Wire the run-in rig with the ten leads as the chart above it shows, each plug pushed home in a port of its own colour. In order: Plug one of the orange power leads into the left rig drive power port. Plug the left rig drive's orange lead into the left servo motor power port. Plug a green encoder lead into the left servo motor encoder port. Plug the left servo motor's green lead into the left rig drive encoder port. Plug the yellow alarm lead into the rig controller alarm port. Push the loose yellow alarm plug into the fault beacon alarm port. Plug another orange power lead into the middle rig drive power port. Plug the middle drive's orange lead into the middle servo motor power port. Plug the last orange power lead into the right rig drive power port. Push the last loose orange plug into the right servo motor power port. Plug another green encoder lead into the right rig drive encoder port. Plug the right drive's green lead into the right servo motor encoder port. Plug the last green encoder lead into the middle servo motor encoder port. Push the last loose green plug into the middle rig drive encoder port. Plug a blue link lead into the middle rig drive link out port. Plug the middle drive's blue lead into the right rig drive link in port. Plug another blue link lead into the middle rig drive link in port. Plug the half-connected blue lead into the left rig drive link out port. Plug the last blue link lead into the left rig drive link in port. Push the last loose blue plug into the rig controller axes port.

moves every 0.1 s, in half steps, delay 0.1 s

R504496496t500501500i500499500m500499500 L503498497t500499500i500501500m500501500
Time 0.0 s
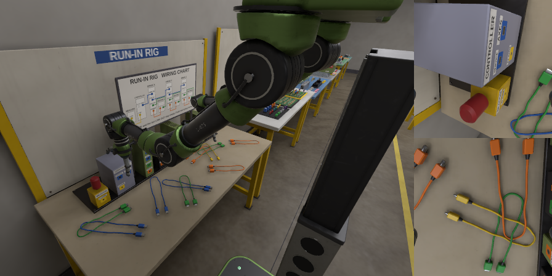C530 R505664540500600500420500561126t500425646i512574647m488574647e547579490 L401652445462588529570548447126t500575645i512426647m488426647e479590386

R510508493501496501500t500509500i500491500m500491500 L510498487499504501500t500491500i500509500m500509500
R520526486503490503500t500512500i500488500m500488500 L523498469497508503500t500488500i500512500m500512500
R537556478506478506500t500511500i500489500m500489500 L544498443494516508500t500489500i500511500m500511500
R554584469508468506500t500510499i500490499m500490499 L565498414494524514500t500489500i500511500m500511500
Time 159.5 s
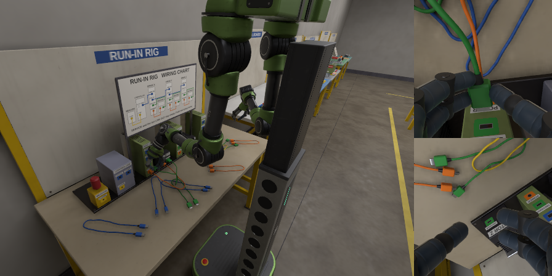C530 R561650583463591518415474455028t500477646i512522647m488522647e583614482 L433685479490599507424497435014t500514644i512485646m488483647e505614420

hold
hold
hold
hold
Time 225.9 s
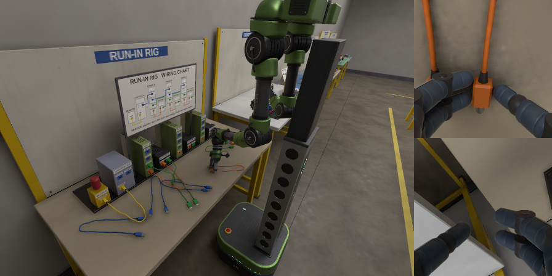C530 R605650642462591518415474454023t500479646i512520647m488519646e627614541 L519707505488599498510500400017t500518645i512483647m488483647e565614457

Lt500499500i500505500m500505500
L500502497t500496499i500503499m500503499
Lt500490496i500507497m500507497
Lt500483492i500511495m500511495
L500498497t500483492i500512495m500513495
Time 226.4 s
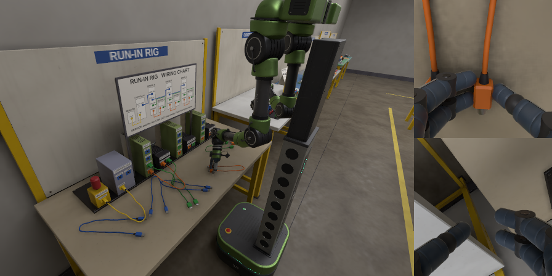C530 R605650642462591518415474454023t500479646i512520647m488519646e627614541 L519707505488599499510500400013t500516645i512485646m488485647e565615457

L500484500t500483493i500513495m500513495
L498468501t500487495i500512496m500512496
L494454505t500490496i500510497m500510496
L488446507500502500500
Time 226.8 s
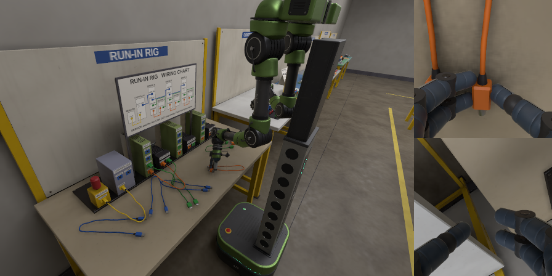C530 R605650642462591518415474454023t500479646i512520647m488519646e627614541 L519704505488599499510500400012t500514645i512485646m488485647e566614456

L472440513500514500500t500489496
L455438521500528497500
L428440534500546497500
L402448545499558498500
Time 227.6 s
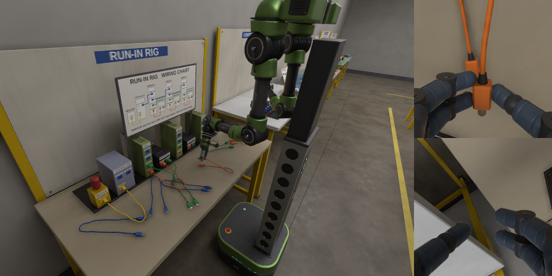C530 R605650642462591518415474454023t500479646i512520647m488519646e627614541 L497690516490599504467500406012t500515645i512485647m488485647e560615466

L380538559500558503500t500484493
L394538559502542503500
L417530552i500514495
L437518542
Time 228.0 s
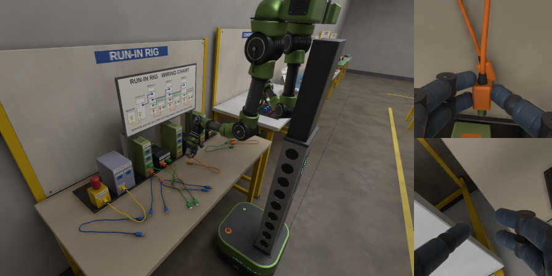C530 R605650642462591518415474454023t500479646i512520647m488519646e627614541 L478695525492599507440500420012t500514645i512485647m488485646e549615477

L462508526
L481502514
Lt500490496i500510496m500510496
hold
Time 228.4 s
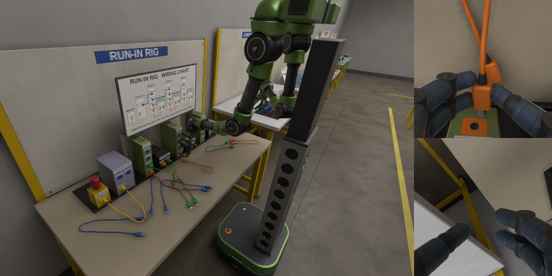C530 R605650642462591518415474454023t500479646i512520647m488519646e627614541 L472697530491599507438500422012t500514645i512485647m488485646e545614481

hold
hold
L496500505502504499500
L494502512502506496500
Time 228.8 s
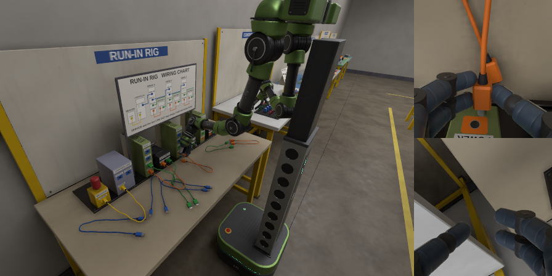C530 R605650642462591518415474454023t500479646i512520647m488519646e627614541 L471697530491599508438500422012t500515645i512486647m488486646e545614482

L490502517504508495500
L489502516504506495500
L488500514
L488500511
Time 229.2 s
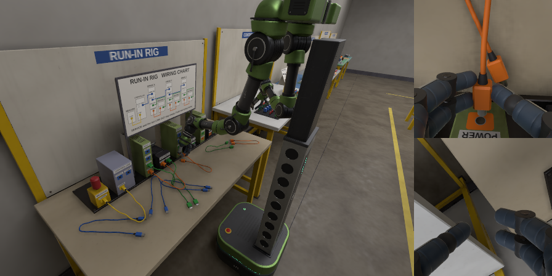C530 R605650642462591518415474454023t500479646i512520647m488519646e627614541 L470698533494599510435503424012t500515645i512486647m488486646e543613484

L487500510
L487498510
L487498510
L489498508
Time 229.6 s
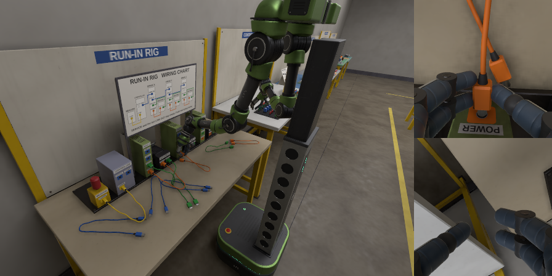C530 R605650642462591518415474454023t500479646i512520647m488519646e627614541 L468698535494599510435504424012t500515645i512486646m488486646e541612486

L489498506t500489496
L491498504t500487495i500511495m500511496
Lt500485494i500513495m500513495
Li500514494
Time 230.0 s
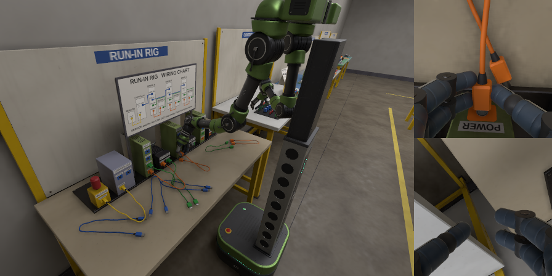C530 R605650642462591518415474454023t500479646i512520647m488519646e627614541 L467698535494599510435504424011t500514645i512486646m488486646e539612487

hold
hold
L496494501
hold
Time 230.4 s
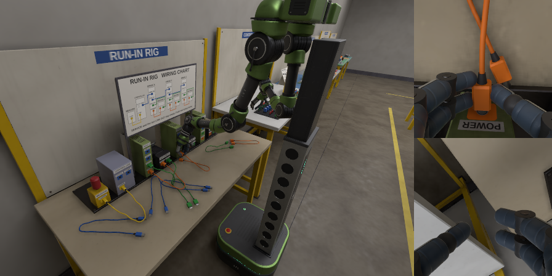C530 R605650642462591518415474454023t500479646i512520647m488519646e627614541 L467698535494599510435504424011t500514645i512486646m488486646e539612487

L489494506
L484494509
L480494513
L478494514
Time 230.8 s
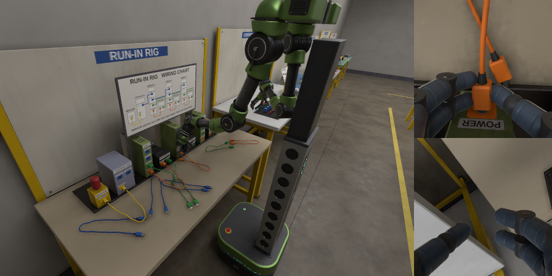C530 R605650642462591518415474454023t500479646i512520647m488519646e627614541 L467698535495599509435504424011t500514645i512485646m488486646e539611487

L478496514
L481496511t500484493i500513495
L491496504
L499496498
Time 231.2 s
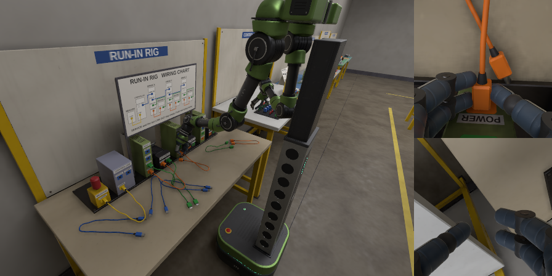C530 R605650642462591518415474454023t500479646i512520647m488519646e627614541 L466698536495599509435504424011t500514644i512485646m488485646e537611488

L503496498
L506496495
L506496495501500502500
hold
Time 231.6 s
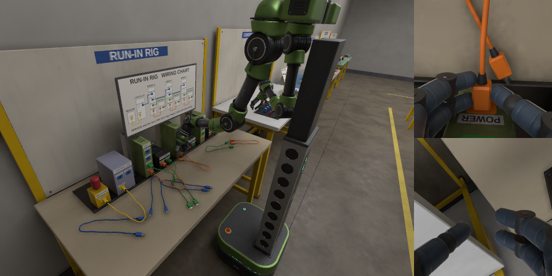C530 R604650642462591518415474454023t500479646i512520647m488519646e627614541 L466698536494599510435504424011t500514645i512486646m488485646e539612487

hold
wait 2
L503498498t500488495i500509497m500510496
L499496498t500496499i500503499m500504499
Lt500501500i500499500m500499500
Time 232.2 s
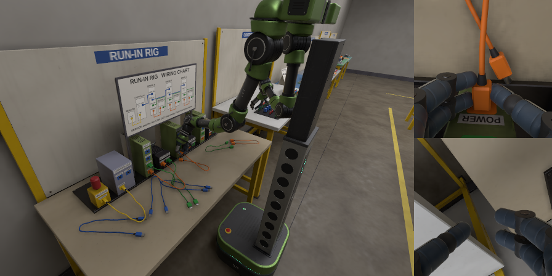C530 R605650642462591518415474454023t500479646i512520647m488519646e627614541 L466697536494599510434504425012t500514645i512485646m488485647e539612487

Lt500502500i500498500m500498500
Lt500503500i500497500m500497500
Lt500504500i500496500m500496500
hold
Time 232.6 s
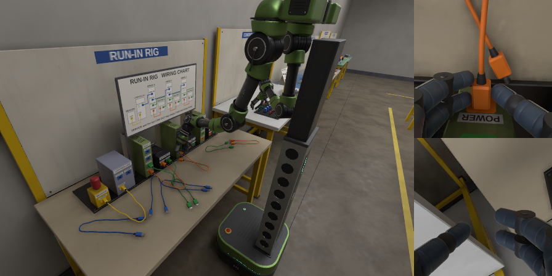C530 R605650642462591518415474454023t500479646i512520647m488519646e627614541 L466697536494599510435504424019t500518645i512482647m488481647e539612487

L502500499
Lt500504500i500497500m500497500
Lt500512500i500489500m500489499
Lt500520500i500481500m500481499
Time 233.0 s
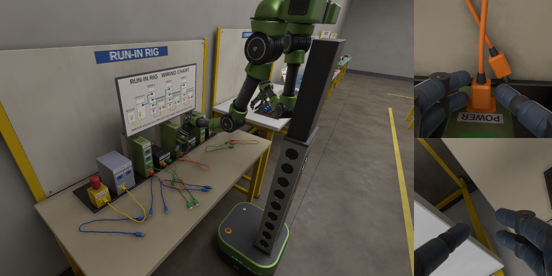C530 R605650642462591518415474454023t500479646i512520647m488519646e627614541 L466697536494599510435504424030t500524645i512477647m488477647e539612487

Lt500517500i500483500m500483500
hold
Lm500496500
hold
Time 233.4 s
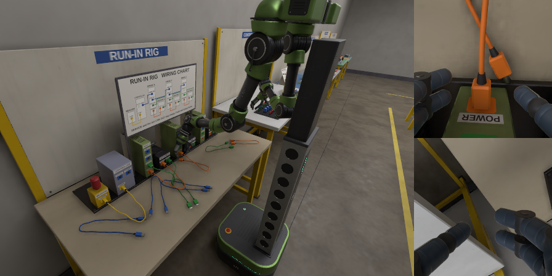C530 R605650642462591518415474454023t500479646i512520647m488519646e627614541 L466697536494599510435504424063t500540645i512460647m488460647e539612487

hold
L500500497
L505502486502496506500
L507508475504492512500
L509514466506488515500
L509520466506488518500
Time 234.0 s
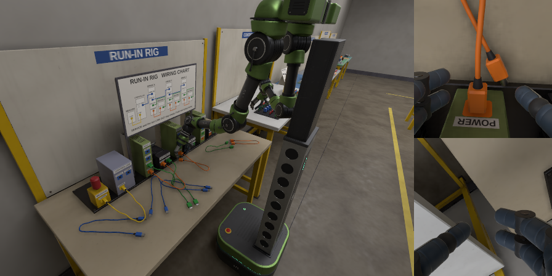C530 R605650642462591518415474454023t500479646i512520647m488519646e627614541 L466698533489599511437502422063t500540645i512460647m488460647e542613484

L509528471
L506536481
L503540490
L500538497
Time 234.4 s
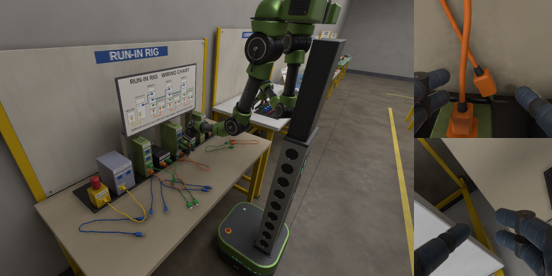C530 R605650642462591518415474454023t500479646i512520647m488519646e627614541 L467703530484598512440500420063t500540645i512460647m488460647e543613482

L502528499
hold
hold
Lt500496500i500504500m500504500
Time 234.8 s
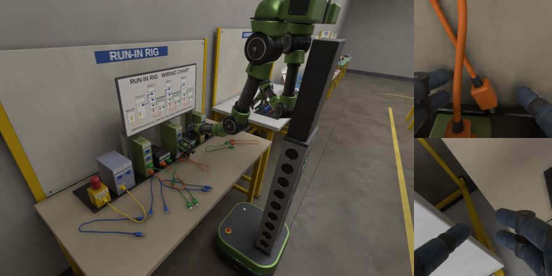C530 R605650642462591518415474454023t500479646i512520647m488519646e627614541 L467706530484598513440500420063t500540645i512461646m488460647e542613484

Lt500495500i500505500m500505500
Lt500495500m500505500
Lt500495500m500505500
Lt500495501i500505501m500505500
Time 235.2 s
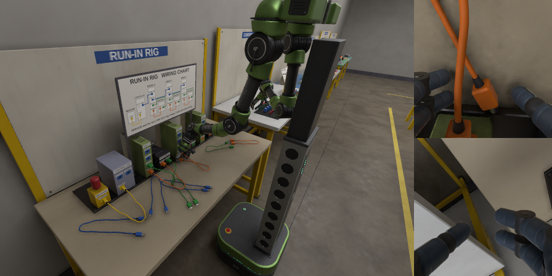C530 R605650642462591518415474454023t500479646i512520647m488519646e627614541 L467707530484598513440501420054t500535645i512462646m488465647e542613484

Lt500495500m500505500
Lt500495500i500500501m500505500
Lt500495500m500505500
Lt500495500m500505500
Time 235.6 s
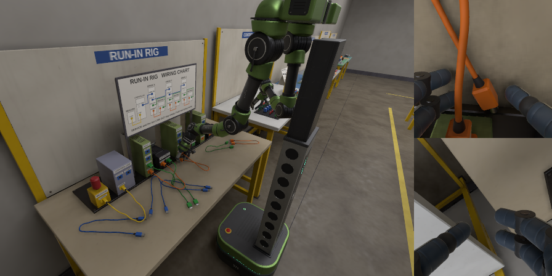C530 R605650642462591518415474454023t500479646i512520647m488519646e627614541 L467706530484598513440501420045t500529645i512461647m488471647e542613484

Lt500495500m500505500
Lt500495500m500505500
Lt500495500m500505500
Lt500495500m500505500
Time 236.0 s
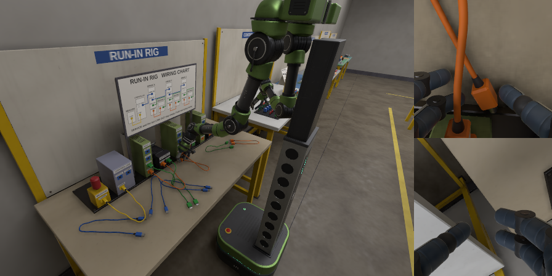C530 R605650642462591518415474454023t500479646i512520647m488519646e627614541 L467706530484598513440501420037t500523645i512461646m488477647e542613484

Lt500495500m500505500
Lt500495500m500505500
Lt500495500m500505500
Lt500495500m500505500
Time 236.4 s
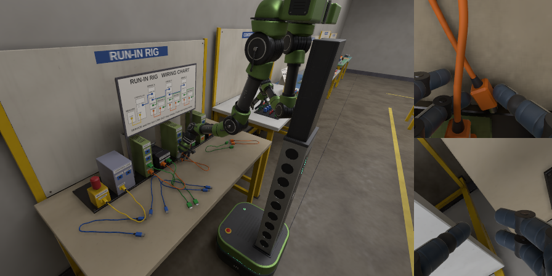C530 R605650642462591518415474454023t500479646i512520647m488519646e627614541 L467706530484598513440501420028t500517645i512461646m488483647e542613484

Lt500495500m500505500
Lt500498499i500502500m500502499
Lt500494497i500507499m500506497
Lt500490495i500511499m500509496
Lt500489495i500511499m500511496
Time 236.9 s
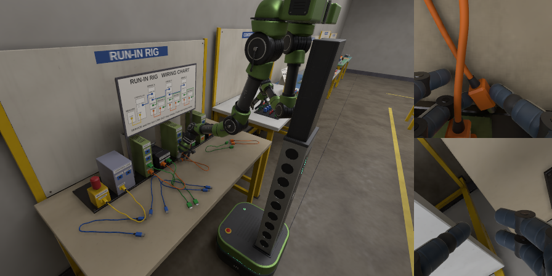C530 R605650642462591518415474454023t500479646i512520647m488519646e627614541 L467707530484598513440501420023t500514645i512463646m488484646e542613484

Lt500489496m500512496
Li500504500m500514495
Li500501501m500515495
Lt500490496
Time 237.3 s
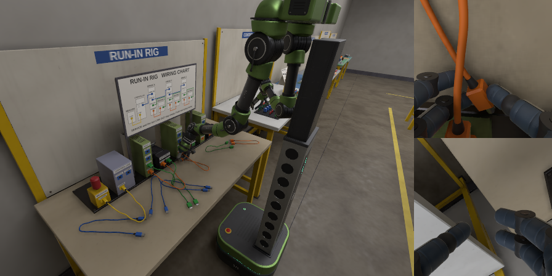C530 R605650642462591518415474454023t500479646i512520647m488519646e627614541 L467707530484598513440500420017t500512644i512470645m488484647e542613484

Lm500516494
hold
L500502497
L503500498500500500500
L515496496502498496500
L528492497504500492500
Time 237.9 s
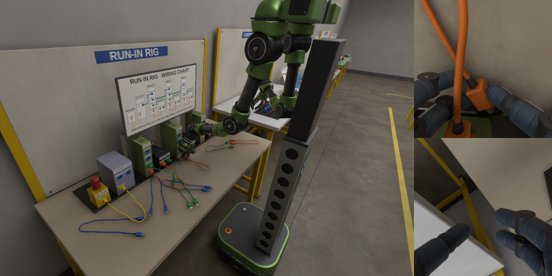C530 R605650642462591518415474454023t500479646i512520647m488519646e627614541 L467707530484598513440501420017t500511644i512471646m488483647e542613483

L538488501506500488500t500492497i500498500m500515494
L543488508508504487500t500497500i500499500m500511497
L540490513508510487500t500498500i500498500m500510497
L536494515509518486500m500509497
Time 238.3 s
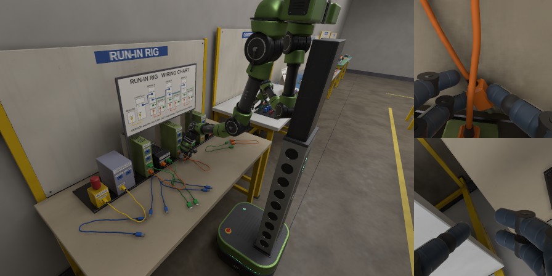C530 R605650642462591518415474454023t500479646i512520647m488519646e627614541 L473705531490598516440506421019t500513645i512470646m488484647e546614480

L530496517512522486500
L530496517514524485500t500495498
L530498517515526486500
L530498517515526486500
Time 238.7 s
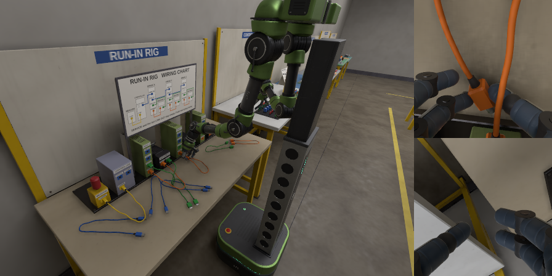C530 R605650642462591518415474454023t500479646i512520647m488519646e627614541 L478705534499598522432516428020t500513645i512469646m488484647e548614478

L531500519514526489500t500493498i500501500m500507498
L534500522511526492500
L537506523506524495500
L537508523503522498500t500494498
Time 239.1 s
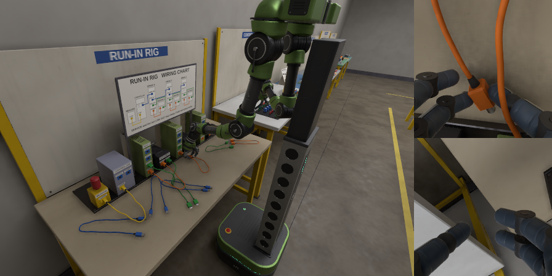C530 R605650642462591518415474454023t500479646i512520647m488519646e627614541 L483705537509596528424525440019t500513646i512469646m488484647e550615476

L528508517t500498498i500501500m500504498
Lt500507499i500504500m500496499
Lt500512500i500505501m500492500
Lt500511500m500491500
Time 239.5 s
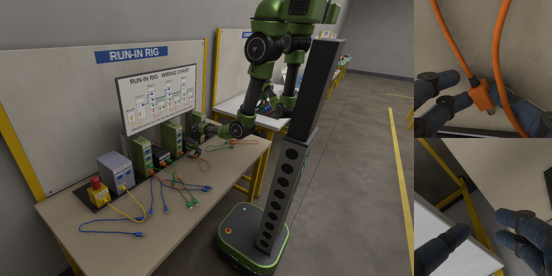C530 R605650642462591518415474454023t500479646i512520647m488519646e627614541 L487706539512595528420526446023t500517645i512471646m488483646e550615476

Lt500511501
Lt500509501
Lt500509502
hold
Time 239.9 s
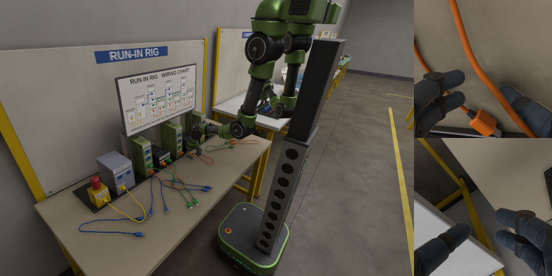C530 R605650642462591518415474454023t500479646i512520647m488519646e627614541 L487706540512595528420526446032t500524644i512474647m488475646e550615476

Lt500508502
Lt500509502
hold
Lt500509502
hold
Lt500509502
L496502495t500514502i500496500m500496500
L490496487495494504500t500518501i500494499m500493500
L482488476490484507500t500519501
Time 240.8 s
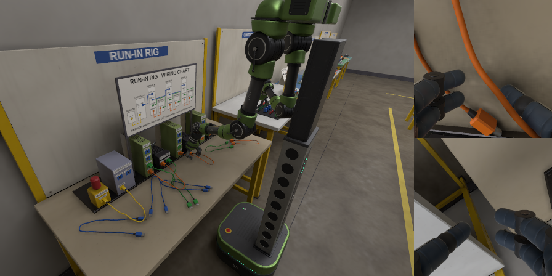C530 R605650642462591518415474454023t500479646i512520647m488519646e627614541 L487705540511595528420525446037t500527645i512473647m488473647e551615476

L475486469486476511500t500517501i500496500
L470486463482472513500
L468488464481472514500t500499500
L470490463480472513500t500490499
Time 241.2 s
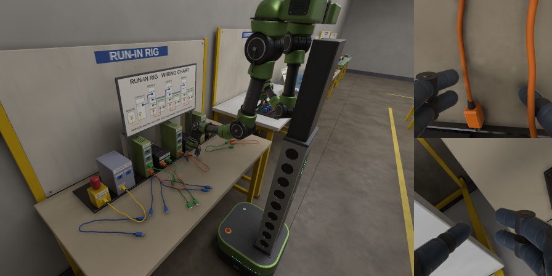C530 R604650642462591518415474454023t500479646i512520647m488519646e627614541 L483704535503597522425517436060t500545646i512468647m488468647e550615476

L469492465480470513500t500489499
L471492467480470513500t500492499
L477480472484476512500t500496500
L483464480489484508500
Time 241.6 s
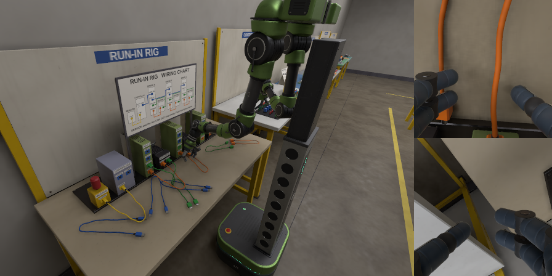C530 R605650642462591518415474454023t500479646i512520647m488519646e627614541 L478703530494599511436505423049t500535645i512468647m488468647e548614479

L492450489
L499444496
L506444508
L511450524500496500500
